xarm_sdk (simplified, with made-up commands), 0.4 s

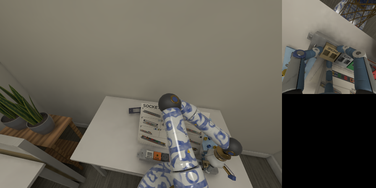R 281 -190 57, -1 0 -100, 2 100 0, 42, tips 0 -27 146, 27 17 146, -25 15 146. Base. Camera 22 165 812, 72 12 -69, 16 -99 0
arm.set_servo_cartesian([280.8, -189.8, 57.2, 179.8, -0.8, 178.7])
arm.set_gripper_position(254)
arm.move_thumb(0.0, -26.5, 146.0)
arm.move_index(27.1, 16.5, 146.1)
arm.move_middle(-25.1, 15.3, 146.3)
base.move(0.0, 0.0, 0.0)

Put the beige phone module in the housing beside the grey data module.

arm.set_servo_cartesian([281.0, -190.5, 57.8, 179.9, -0.7, 179.2])
arm.set_gripper_position(251)
arm.move_thumb(0.0, -27.7, 146.0)
arm.move_index(28.1, 16.5, 146.1)
arm.move_middle(-26.2, 15.2, 146.3)
base.move(0.0, 0.1, 0.0)
